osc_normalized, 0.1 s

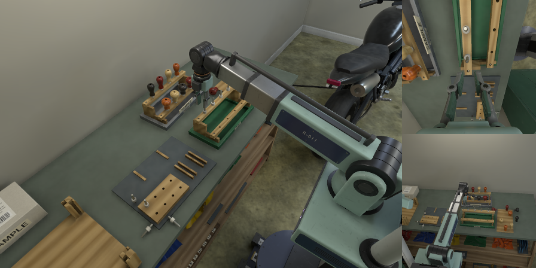R 682 -66 1049, 0 0 -100, -100 -1 0, 24. Base. Camera 210 593 1732, 40 -55 -74, -81 -58 -1

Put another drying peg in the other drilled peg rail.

[-0.023, 0.145, -0.022, 0.000, 0.000, 0.000, 0.50, 0.000, 0.000, 0.000]
